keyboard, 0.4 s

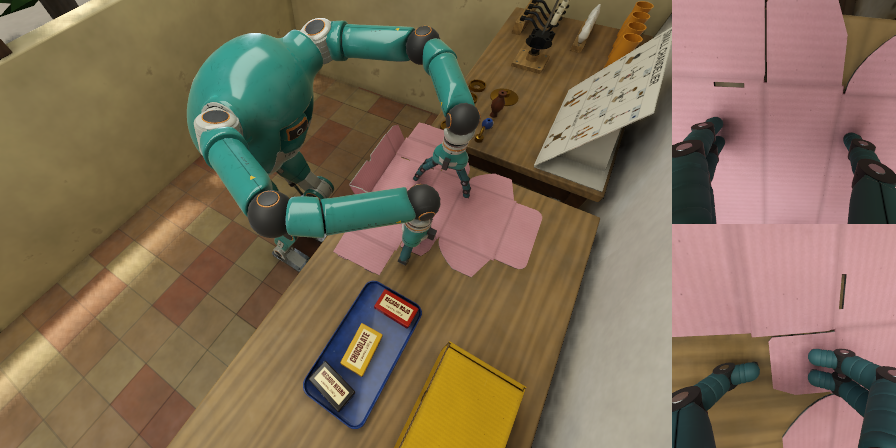R 154 780 418, 6 99 11, 51 -12 85, 46, tips 0 -32 129, 12 31 131, -12 31 131. L 261 769 616, 0 100 1, 85 0 -52, 126, tips 0 75 145, 12 -74 146, -12 -74 147. Base. Camera 785, -5 84 54, 100 6 0

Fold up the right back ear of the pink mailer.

R> d1 f8 s1 x1 thumb 0 0 1 L> x9
